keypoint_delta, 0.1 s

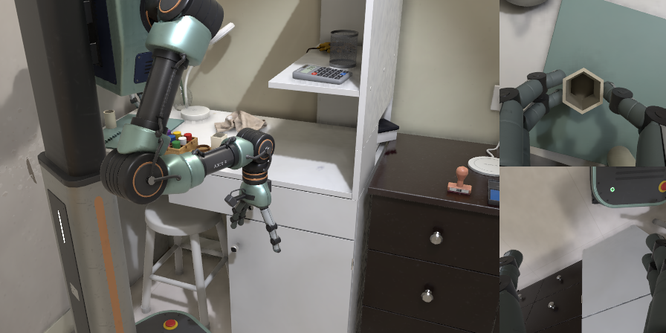R 1 699 1089, 0 100 0, -64 0 77, 126, tips 0 -75 146, 12 74 147, -12 74 147. L -417 640 1901, 40 91 -5, -12 0 -99, 35, tips 0 27 145, 12 -26 146, -12 -25 146. Base. Camera 1462, -1 43 90, 100 2 0

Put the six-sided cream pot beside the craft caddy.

R500500500500500500500500500 L516490484502500515498500487t500487496i500508497m500511497 B500500500
